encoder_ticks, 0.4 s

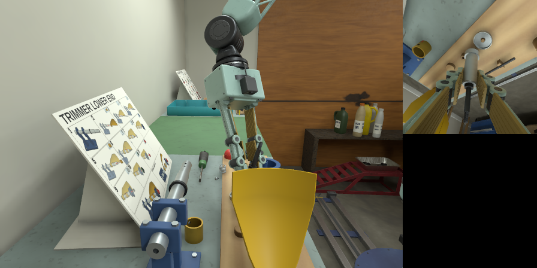R joints -15 47 95 40 49 37, 773 366 102, -18 46 -87, -80 -58 -14, 29. Torso joints 147. Base. Camera 833 904 347, 9 -96 -28, -100 -9 -1
1880,2586,3131,2506,2604,2464,29,147,0,0,2048

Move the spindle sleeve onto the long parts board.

1915,2603,3174,2662,2628,2531,18,147,0,0,2048
